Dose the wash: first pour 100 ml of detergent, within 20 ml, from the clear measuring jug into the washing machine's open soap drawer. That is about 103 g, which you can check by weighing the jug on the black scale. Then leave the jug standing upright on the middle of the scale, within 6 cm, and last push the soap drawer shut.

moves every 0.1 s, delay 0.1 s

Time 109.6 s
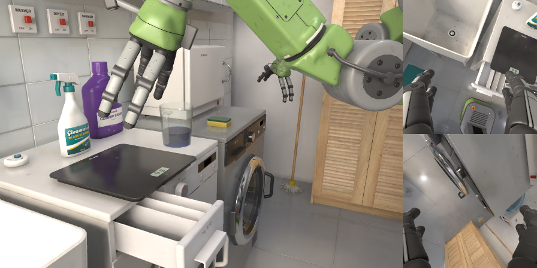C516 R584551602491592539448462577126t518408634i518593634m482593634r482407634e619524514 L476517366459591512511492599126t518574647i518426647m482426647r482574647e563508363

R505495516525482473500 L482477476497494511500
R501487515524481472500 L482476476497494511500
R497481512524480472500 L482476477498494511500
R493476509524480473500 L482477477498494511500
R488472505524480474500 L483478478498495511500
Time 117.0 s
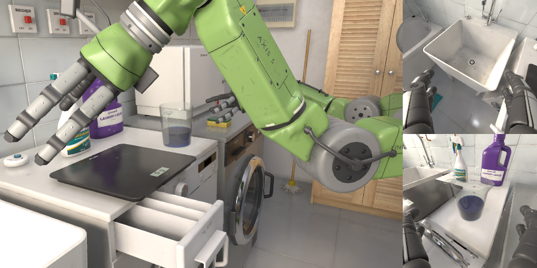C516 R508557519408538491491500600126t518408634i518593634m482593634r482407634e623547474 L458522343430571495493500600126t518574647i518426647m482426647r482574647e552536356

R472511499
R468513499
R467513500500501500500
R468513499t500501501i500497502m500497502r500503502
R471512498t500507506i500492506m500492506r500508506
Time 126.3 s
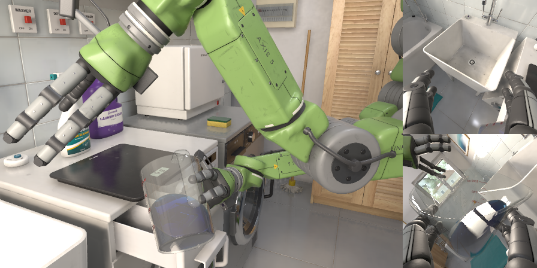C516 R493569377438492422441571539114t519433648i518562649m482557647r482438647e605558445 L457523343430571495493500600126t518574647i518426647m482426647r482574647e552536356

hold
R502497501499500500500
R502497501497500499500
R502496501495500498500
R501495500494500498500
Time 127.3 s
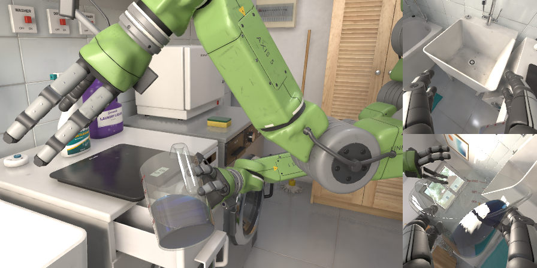C516 R493568377438486423445578530114t519433648i518562649m482557647r482438647e605559444 L457523343430571495493500600126t518574647i518426647m482426647r482574647e552536356

R502497501496500499500
hold
R502497500
hold
hold
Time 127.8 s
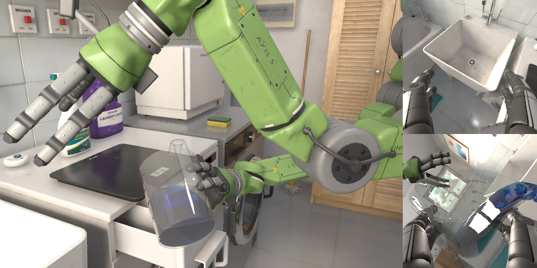C516 R493567377438482424446580525114t519433648i518562649m482557647r482438647e605559444 L457523343430571495493500600126t518574647i518426647m482426647r482574647e552536356

Rt500522504i499471504m499455496r499547498
hold
hold
hold
hold
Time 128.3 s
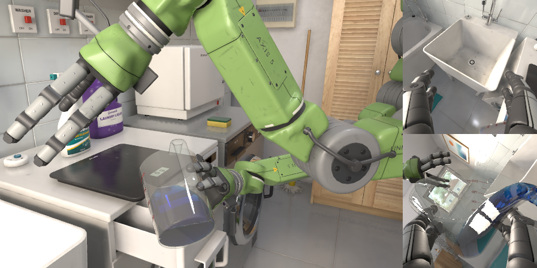C516 R493567377438482424446580526114t518433648i518562649m482557647r482439647e605559444 L457523343430571495493500600126t518574647i518426647m482426647r482574647e552536356

hold
hold
hold
hold
hold
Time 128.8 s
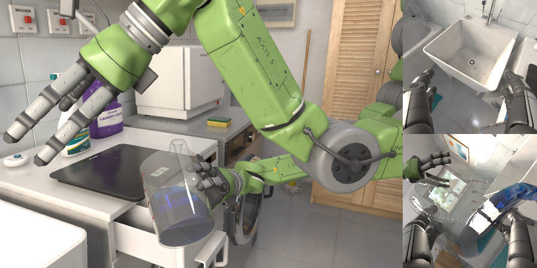C516 R493567377438482424446580526114t518433648i518562649m482557647r482439647e605559444 L457523343430571495493500600126t518574647i518426647m482426647r482574647e552536356

hold
hold
R502497501499500500500
R501496501498500500500
R501495501497500499500t500521504m499454496
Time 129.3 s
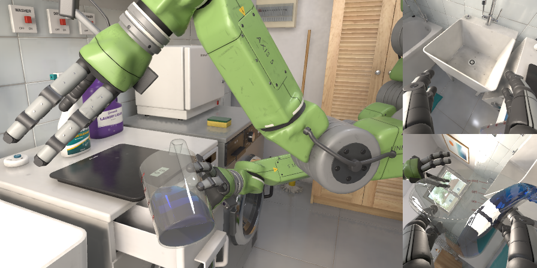C516 R493567377437482424446581525114t518433648i518562649m482557647r482439647e605559444 L457523343430571495493500600126t518574647i518426647m482426647r482574647e552536356

R501495501496500499500
R502496501496500499500
R502496501
hold
R501497500499500500500
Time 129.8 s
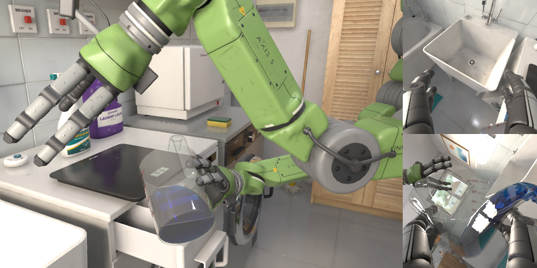C516 R493565378437479425448583521114t518433648i518562649m482557647r482439647e605560444 L457523343430571495493500600126t518574647i518426647m482426647r482574647e552536356

R501498500
hold
hold
hold
hold
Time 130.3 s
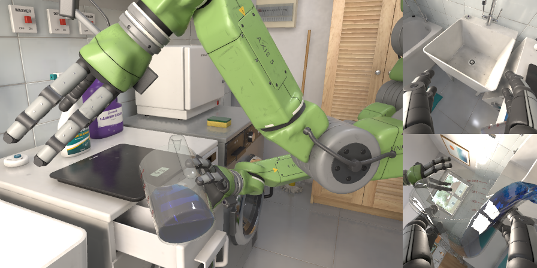C516 R492565378437479425448583521114t518433648i518562649m482557647r482439647e605560444 L457523343430571495493500600126t518574647i518426647m482426647r482574647e552536356

hold
hold
hold
hold
hold
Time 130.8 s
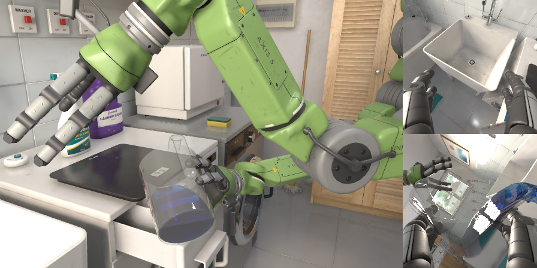C516 R492565378437479425448583521114t518433648i518562649m482557647r482439647e605560444 L457523343430571495493500600126t518574647i518426647m482426647r482574647e552536356

hold
hold
hold
R502498500501500501500
R502498500503500501500
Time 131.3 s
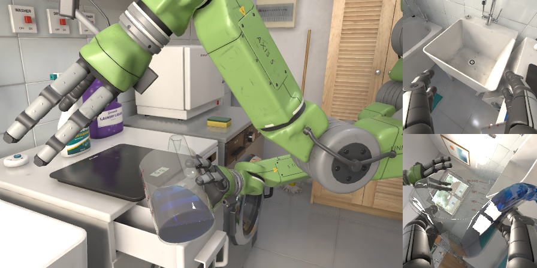C516 R492565378437479425448583521114t518433648i518562649m482557647r482439647e605560444 L457523343430571495493500600126t518574647i518426647m482426647r482574647e552536356

R502499500506500502500t501520503i499472503m499453495r499547498
R502499499509500503500
R502500499512500505500
R502499499514500505500
R501500500515500505500
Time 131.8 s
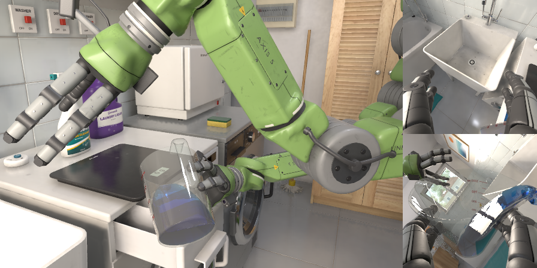C516 R493566377438486423444577531113t519433648i518561648m482557647r482439647e605559445 L457523343430571495493500600126t518574647i518426647m482426647r482574647e552536356

R500499502516501505500
R499498505516501506500
R498496508516502506500
R495495511517503505500
R493494515517504505500
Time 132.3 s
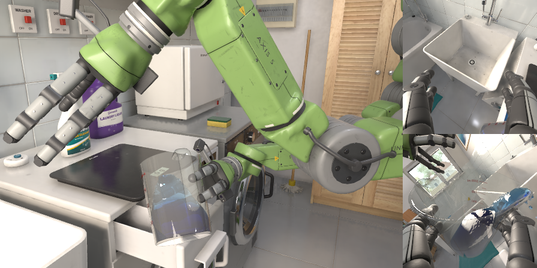C516 R491567379437504423438557554112t519433648i518561648m482557647r482438647e606555446 L457523343430571495493500600126t518574647i518426647m482426647r482574647e552536356

R491490519517505505500
R490487523517506504500
R487480528517507504500
R485478532516508503500
R482476535516510502500
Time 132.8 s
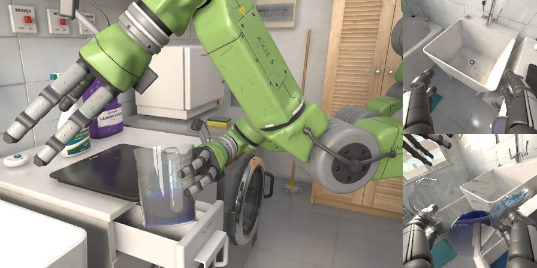C516 R485562391428522434441532574112t519433648i518561648m482557647r482438647e606547447 L457523343430571495493500600126t518574647i518426647m482426647r482574647e552536356

R481477539515511502500
R480480542515512502500
R481485543514512501500
R480491543511512501500
R479497544509513501500
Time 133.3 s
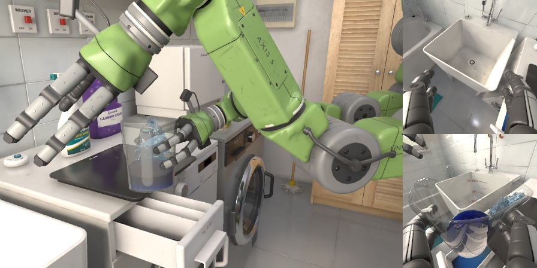C516 R475554409418534454455510589112t519433648i518561649m482557647r482438647e603540449 L457523343430571495493500600126t518574647i518426647m482426647r482574647e552536356

R478502544506514500500
R478502544503514500500
R478503545501514500500
R478503545501514501500
R480504541500513501500
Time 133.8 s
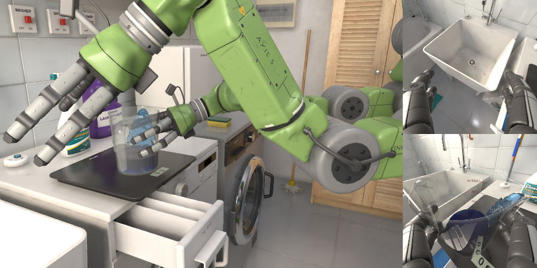C516 R462555433410538478477501597112t519433648i518561649m482556647r482438647e596536452 L457523343430571495493500600126t518574647i518426647m482426647r482574647e552536356

R482505537500512500500e482488505 Le498500500
R486506530500510500500
R490507523500508500500t500531501i500461499m500454493r500547495
R495510513499505500500
R498509506
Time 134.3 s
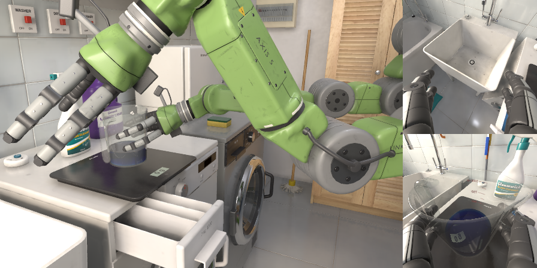C516 R452559452407538497497500600109t519433647i518558648m482556647r482438647e588532454 L457523343430571495493500600126t518574647i518426647m482426647r482574647e552536356

R501508502t500532501i500463499m500453492r500549495
R502505501
R502502501
R502499501500500501500t500533501i500462498m500452492r500550495
hold
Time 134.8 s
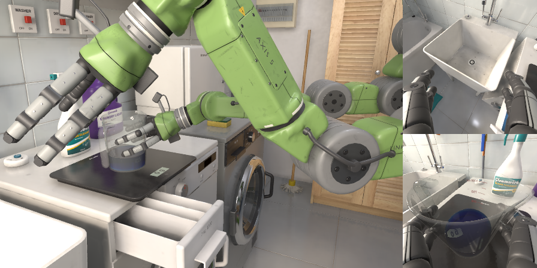C516 R452562453407537498498501600107t518434646i518557647m482556646r482438646e587533455 L457523343430571495493500600126t518574647i518426647m482426647r482574647e552536356

hold
R502500500
hold
hold
hold
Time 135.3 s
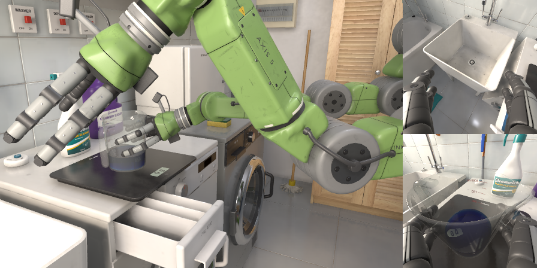C516 R452562453407537498498501600107t518434646i518557647m482556646r482438646e587533455 L457523343430571495493500600126t518574647i518426647m482426647r482574647e552536356

hold
hold
hold
hold
hold
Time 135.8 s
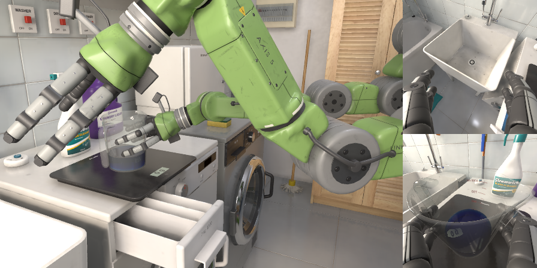C516 R452562453407537498498501600107t518434646i518557647m482556646r482438646e587533455 L457523343430571495493500600126t518574647i518426647m482426647r482574647e552536356

hold
hold
hold
hold
hold
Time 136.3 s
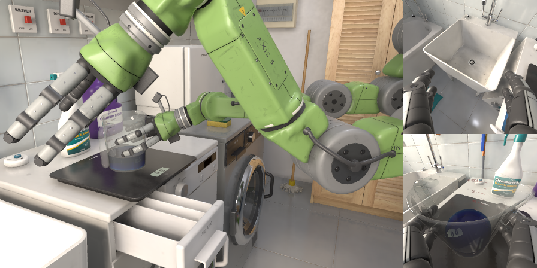C516 R452562453407537498498501600107t518434646i518557647m482556646r482438646e587533455 L457523343430571495493500600126t518574647i518426647m482426647r482574647e552536356

hold
hold
R502498500
hold
hold
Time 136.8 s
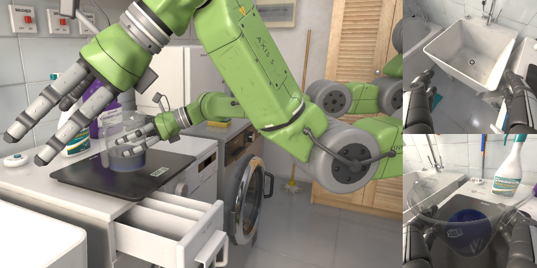C516 R452562453407538498498501600107t518434646i518557647m482556646r482438646e587533455 L457523343430571495493500600126t518574647i518426647m482426647r482574647e552536356

hold
R501499501t500533501m500453493
Rt500523503i500475502m500466499r500536500
R502499501500500500500t500501501i500503501m500499502r500505502
Rt500485496i500524495m500524496r500481496
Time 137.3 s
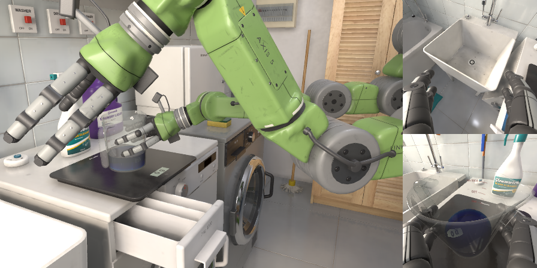C516 R452562453407537498498501600108t518434646i518558647m482557646r482438646e587533455 L457523343430571495493500600126t518574647i518426647m482426647r482574647e552536356

Rt500482494i500527492m500529493r500476493
Rt500484494i500525490m500527491r500477492
Rt500493497i500510495m500511495r500490496
Rt500500501i500502499m500502499r500498499
Rt500500501i500498501
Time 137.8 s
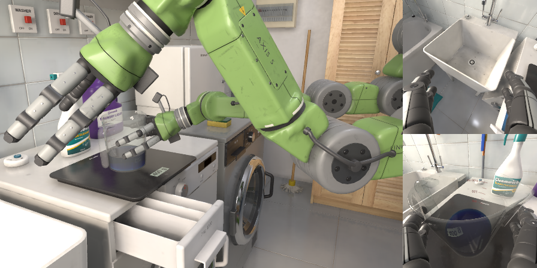C516 R452562453407538498498501600126t518415640i518587639m482586640r482414640e587533455 L458523343430571495493500600126t518574647i518426647m482426647r482574647e552536356

Rt500501500
Rt500500499i500499501
hold
hold
hold
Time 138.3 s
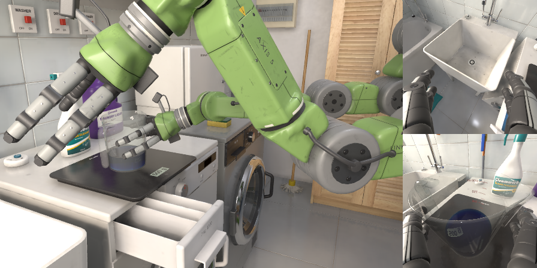C516 R452562453407538498498501600126t518416640i518585640m482585640r482415640e587533455 L457523343430571495493500600126t518574647i518426647m482426647r482574647e552536356

R503499500
R506498500
R511496500
R515493501
R523491501
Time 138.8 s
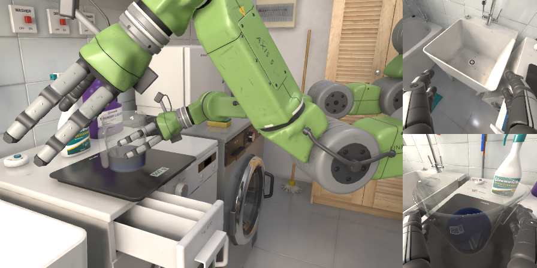C516 R454562453407538498498501600126t518415640i518585640m482585640r482415640e589534455 L457523343430571495493500600126t518574647i518426647m482426647r482574647e552536356

R530487501
R537485501
R541484500
R544487497501500500500
R544492491503500500500t500502502i500496502m500496502r500503502e539509497
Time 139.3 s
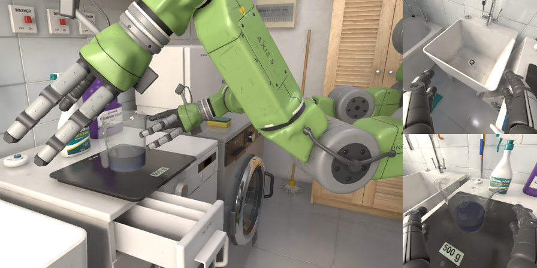C516 R471555453407537498498501600126t518415640i518585640m482585640r482415640e609538455 L458523343430571495493500600126t518574647i518426647m482426647r482574647e552536356

R542501484504499499500t500508505i500491505m500491505r500509505
R538509477505499498500t500512506i500487506m500487506r500512506
R534517471507498498500t500512505i500489505m500489505r500512505
R531524466508498497500t500508502i500490502m500490502r500510502
R530528463509498497500i500489501m500489501r500510501
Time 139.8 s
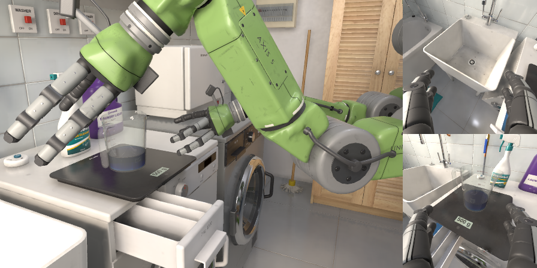C516 R489558444408539499496493600126t518427646i518574646m482574646r482426646e623542453 L458522343430571495493500600126t518574647i518426647m482426647r482574647e552536356

R529528462509498497500t500503500i500488500m500488500r500513500
R530528462509498497500t500505500i500488500m500488500r500512500
R530528462508498497500t500509500i500489500m500488500r500512500
R530528463508498497500t500510500i500488500m500488500r500512500
R529528463509498497500t500509500i500490500m500495500r500505500
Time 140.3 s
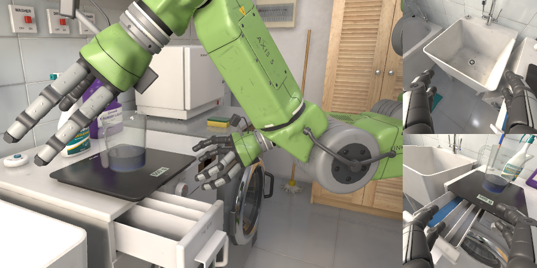C516 R506574423411545503492476597101t518438647i518554647m482554647r482446647e634548450 L458523343430571495493500600126t518574647i518426647m482426647r482574647e551536356

R529527463509497497500t500508500i500495500m500495500r500505500
R528528463509497497500t500509500i500497500m500496500r500504500
R526529463508498497500i500499500m500499500r500501500
R522530464507498497500i500488500m500489500r500511500
R514531468506498498500t500499500i500499500m500499500r500501500
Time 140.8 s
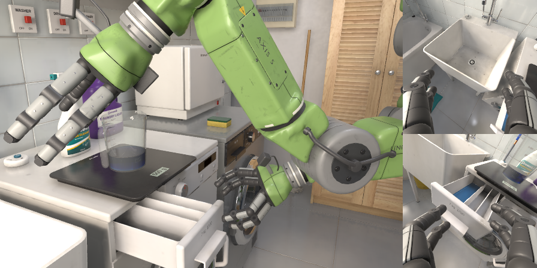C516 R519587405412548507487463592081t518450647i518547647m482547647r482452647e635551447 L458523343430571495493500600126t518574647i518426647m482426647r482574647e551536356

R506531472504499498500t500501500i500501500m500499500r500501500
R496528480502499499500t500503500i500505500m500504500r500497500
R489524487501499499500m500502500r500498500
R487517495
R488509499
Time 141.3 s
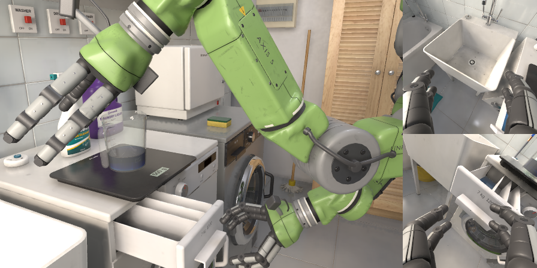C516 R519603392414550509485456589076t518453647i518546647m482546647r482454647e627555438 L457523343430571495493500600126t518574647i518426647m482426647r482574647e551536356

R492504502
R495500503
R498499502
hold
hold
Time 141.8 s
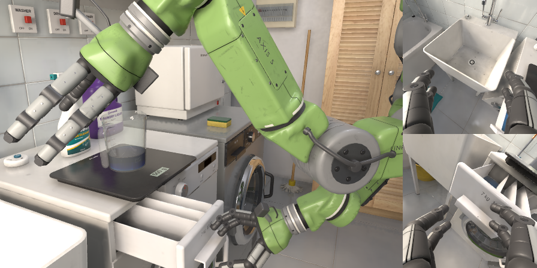C516 R515605393414550509484457589076t518454647i518546647m482546647r482454647e625555437 L458522343430571495493500600126t518574647i518426647m482426647r482574647e552536356

hold
R500499501
R498499502
R493499505
R487499507
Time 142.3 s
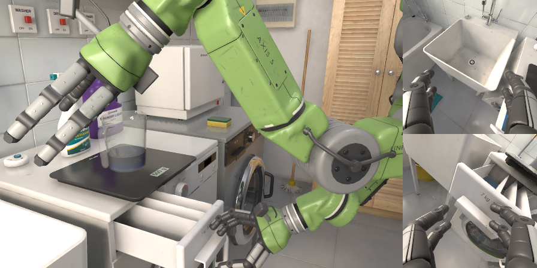C516 R515605393414550509484457589076t518454647i518546647m482546647r482454647e625555437 L458523343430571495493500600126t518574647i518426647m482426647r482574647e552536356

R480499511
R475499513
R471499516i500502500
R468499517
R467499517
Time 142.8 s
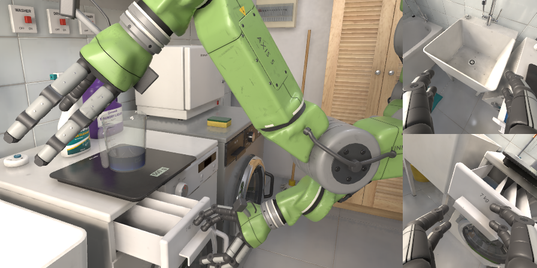C516 R504605398414550509484457589075t518454647i518545647m482546647r482454647e619554436 L458523343430571495493500600126t518574647i518426647m482426647r482574647e552536356

R468499517i500503500
R468499517
R468499517
R470498516i500503500
R474498514
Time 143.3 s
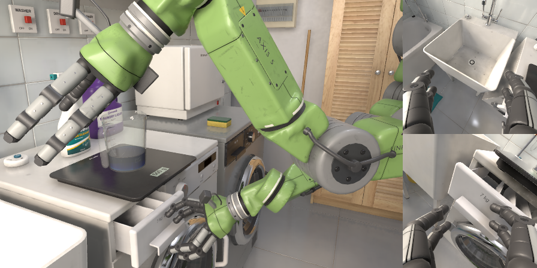C516 R486605407414550509484457589076t518454647i518546647m482546647r482454647e606551435 L458522343430571495493500600126t518574647i518426647m482426647r482574647e552536356

R478498512i500503500
R483499510
R490499506
R495499504
hold
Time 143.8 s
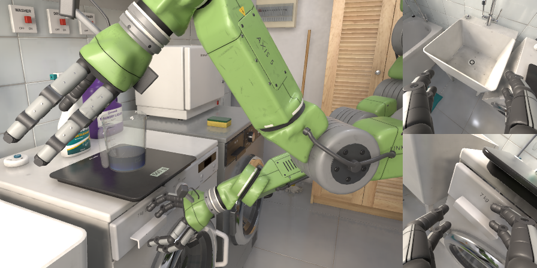C516 R475605412414550509484457589077t518454647i518546647m482546647r482454647e597548435 L457523343430571495493500600126t518574647i518426647m482426647r482574647e552536356

hold
hold
R500498501
R498498502
R496498503
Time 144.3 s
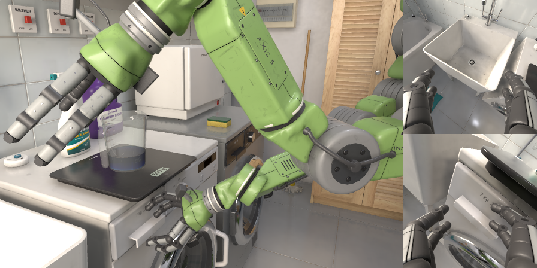C516 R474605413414550509484457589077t518454647i518547647m482546647r482454647e596548435 L458523343430571495493500600126t518574647i518426647m482426647r482574647e552536356

R495499503
R493499503
R492499503
R491499504i500505501
R491499505
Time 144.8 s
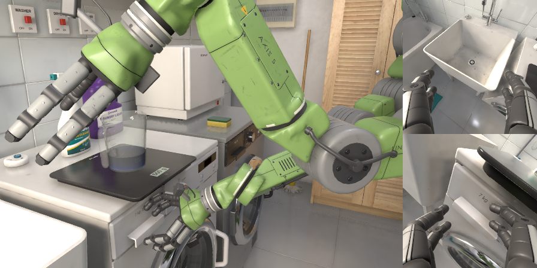C516 R473605414413549509485457589073t518454647i518543645m482546647r482454647e594548435 L458522343430571495493500600126t518574647i518426647m482426647r482574647e552536356

R501500500i500509502
Ri500511503
Ri500512502
Ri500510501
Ri500511500
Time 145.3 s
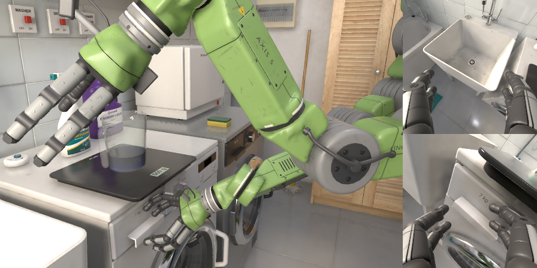C516 R473605413413549509485456589074t518454647i518544647m482546647r482454647e595548435 L457523343430571495493500600126t518574647i518426647m482426647r482574647e551536356

R498499502
R499499502t500497499i500514499m500503500r500497500
R501498501t500492500i500521499m500509500r500491500
R505497499t500487500i500529497m500514500r500486500
R511495496t500486500i500537494m500517500r500483500
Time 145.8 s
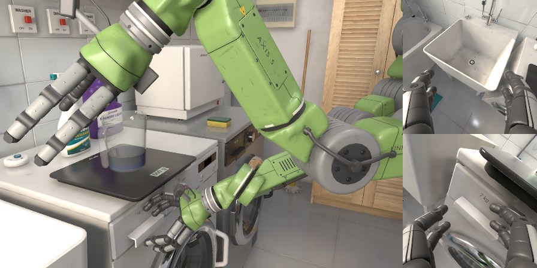C516 R473605413414549509484457589079t518450647i518546647m482549647r482451647e595548435 L457523343430571495493500600126t518574647i518426647m482426647r482574647e552536356

R517493493t500482500i500542490m500518500r500482500
R523489491t500483499i500537486m500518498r500482498
R527486488t500483495i500515493m500517495r500483495
R529480486t500484492i500501497m500517491r500483491
R529474486t500483488i500505493m500518488r500482488
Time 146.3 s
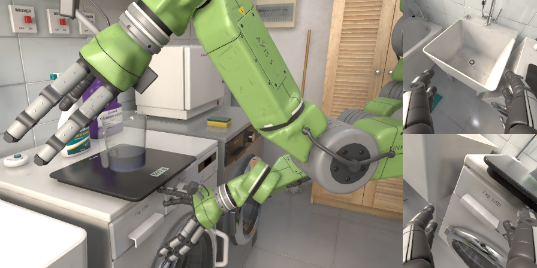C516 R483602409414550509484457589126t518424646i518592638m482576645r482424645e604550436 L457523343430571495493500600126t518574647i518426647m482426647r482574647e552536356

R528476487t500482486i500510491m500520487r500481487
R523479489t500484487i500512491m500516489r500484489
R516485493t500491492i500507495
R511491496t500497497
hold
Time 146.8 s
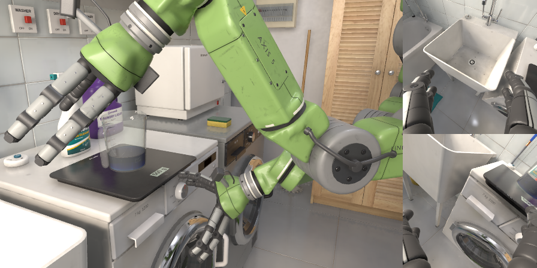C516 R495590403414550509484457589126t518399627i518600630m482601629r482399629e615550437 L458522343430571495493500600126t518574647i518426647m482426647r482574647e552536356

R503498499r500499499
hold
hold
hold
hold
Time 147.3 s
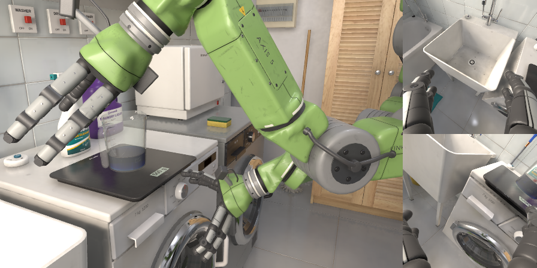C516 R496590402414550509484457589126t518399627i518600630m482601629r482399629e616550437 L457523343430571495493500600126t518574647i518426647m482426647r482574647e552536356

hold
hold
hold
hold
hold
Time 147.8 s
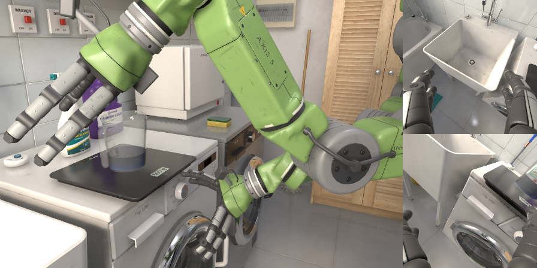C516 R496590402414550509484457589126t518399627i518600630m482601629r482399629e615550437 L457523343430571495493500600126t518574647i518426647m482426647r482574647e552536356

hold
hold
hold
hold
hold
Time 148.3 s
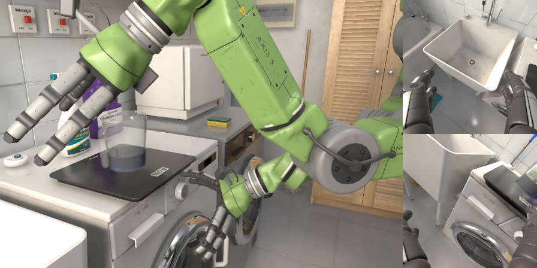C516 R496590402414550509484457589126t518399627i518600630m482601629r482399629e615550437 L457523343430571495493500600126t518574647i518426647m482426647r482574647e552536356

hold
hold
hold
hold
hold
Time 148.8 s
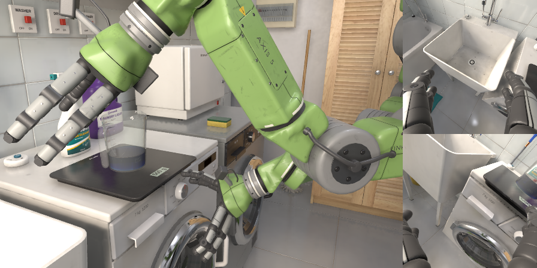C516 R496590402414550509484457589126t518399627i518600630m482601629r482399629e615550437 L458523343430571495493500600126t518574647i518426647m482426647r482574647e552536356

hold
hold
hold
hold
hold
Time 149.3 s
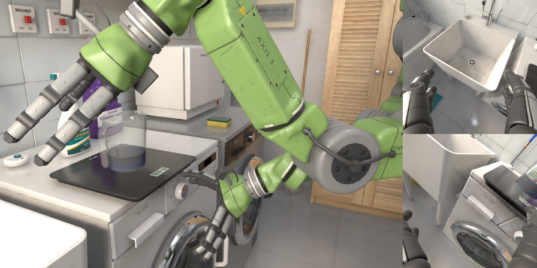C516 R496590402414550509484457589126t518399627i518600630m482601629r482399629e615550437 L458523343430571495493500600126t518574647i518426647m482426647r482574647e552536356

done
